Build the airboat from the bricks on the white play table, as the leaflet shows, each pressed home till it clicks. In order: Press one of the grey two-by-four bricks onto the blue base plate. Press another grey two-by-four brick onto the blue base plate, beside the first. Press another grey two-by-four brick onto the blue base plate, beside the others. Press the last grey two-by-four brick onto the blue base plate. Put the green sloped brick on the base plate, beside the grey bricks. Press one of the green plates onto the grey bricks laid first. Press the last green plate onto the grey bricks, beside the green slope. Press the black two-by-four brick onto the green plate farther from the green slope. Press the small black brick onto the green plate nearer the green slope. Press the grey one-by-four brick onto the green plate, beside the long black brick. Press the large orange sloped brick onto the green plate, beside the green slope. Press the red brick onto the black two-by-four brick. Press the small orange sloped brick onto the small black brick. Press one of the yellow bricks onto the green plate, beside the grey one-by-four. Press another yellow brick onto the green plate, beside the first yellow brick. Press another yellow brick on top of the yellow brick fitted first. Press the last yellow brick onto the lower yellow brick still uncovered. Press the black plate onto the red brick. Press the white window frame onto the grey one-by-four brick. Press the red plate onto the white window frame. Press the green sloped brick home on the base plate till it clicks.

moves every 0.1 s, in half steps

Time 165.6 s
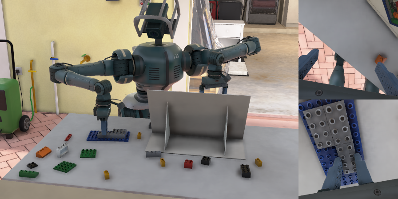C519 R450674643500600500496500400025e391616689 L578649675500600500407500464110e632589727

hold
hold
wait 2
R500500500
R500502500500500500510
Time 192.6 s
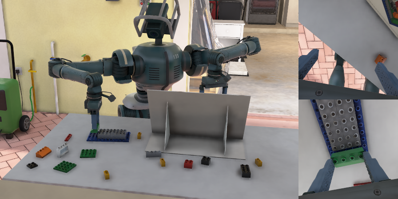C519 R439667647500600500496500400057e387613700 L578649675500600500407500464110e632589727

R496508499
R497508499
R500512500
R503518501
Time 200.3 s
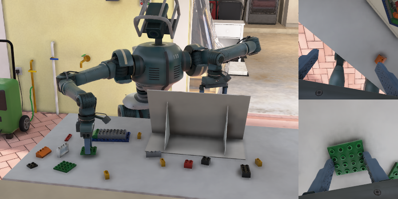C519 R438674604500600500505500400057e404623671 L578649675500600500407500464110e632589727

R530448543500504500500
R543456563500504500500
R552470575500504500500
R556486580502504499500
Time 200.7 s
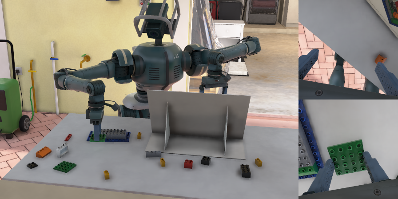C519 R447666618500600499502499400057e400620675 L578649675500600500407500464110e632589727

R558496581502504499500
R559500583502504499500
R556502582502504499500
R552506577502504499500
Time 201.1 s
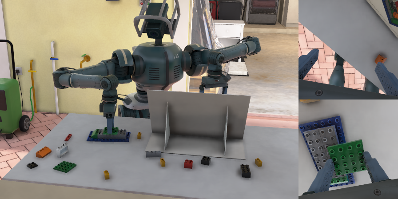C519 R459666636500600499499499400057e398620677 L578649675500600500407500464110e632589727

R547512568502504499500
R537516551502504499500
R525518534
R515516518
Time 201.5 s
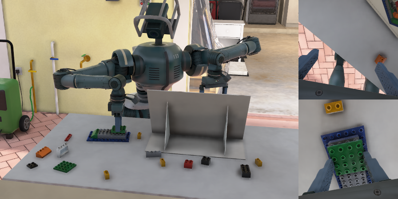C519 R466669645500600500497500400057e399621677 L578649675500600500407500464110e632589727

hold
R501502502
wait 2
R497502499
R497506497
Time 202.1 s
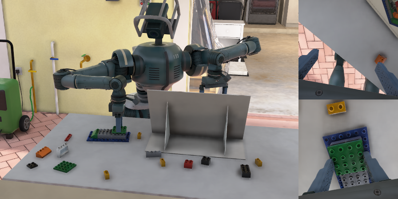C519 R466670646500600500497500400057e399621677 L578649675500600500407500464110e632589727

R497510499
R500510500
R500506500
R500506500
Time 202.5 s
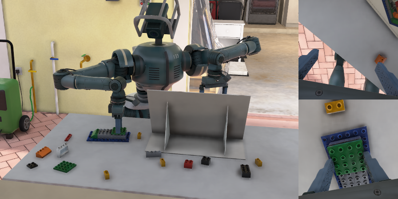C519 R466671645500600500497500400057e399621677 L578649675500600500407500464110e632589727

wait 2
R500500500
R500494500
R502492499
R502494499
hold
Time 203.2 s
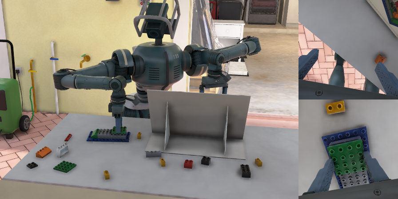C519 R466670645500600500497500400057e399621677 L578649675500600500407500464110e632589727

R500504500
R500508500
R500510500
R500506500
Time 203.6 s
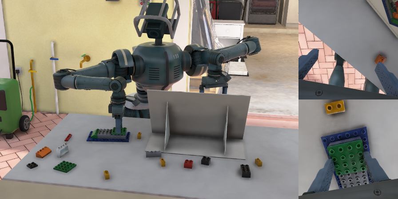C519 R466671645500600500497500400057e399621677 L578649675500600500407500464110e632589727

R500506500
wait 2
R500516500
R500526500
R500536500
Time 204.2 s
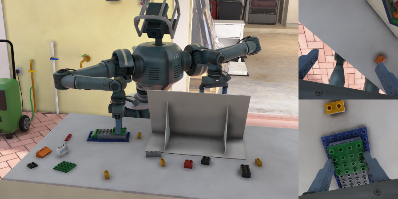C519 R466672645500600500497500400057e399621677 L578649675500600500407500464110e632589727

R498544501
R498546501
R498540501
R500526500
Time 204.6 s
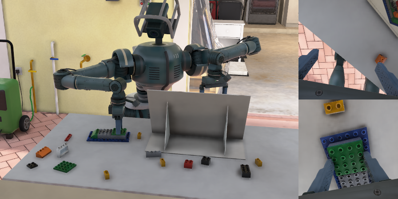C519 R466672645500600499497499400057e399621677 L578649676500600500407500464110e632589727

R500514500
R500504500
R500496500
R500494500
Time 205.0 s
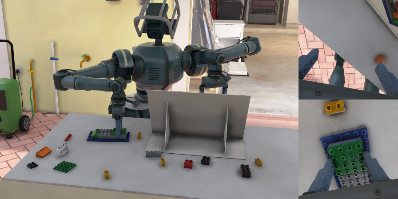C519 R466672645500600500497500400057e399622677 L578649675500600500407500464110e632589727

hold
hold
hold
R500502500
R500504500500500500510
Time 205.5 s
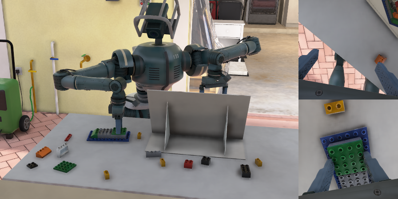C519 R466672645500600500497500400057e399621677 L578649675500600500407500464110e632589727

R500502500500500500509
hold
hold
R497498499
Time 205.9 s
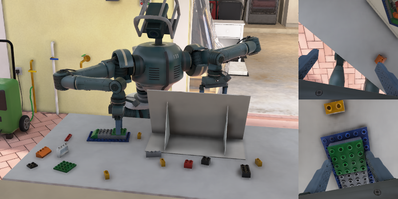C519 R466672645500600500497500400066e399622677 L578649675500600500407500464110e632589727

R492482490499494503500
R483468476497484503500
R468470452494476502500e497486503
R452480430495468504514e492488507
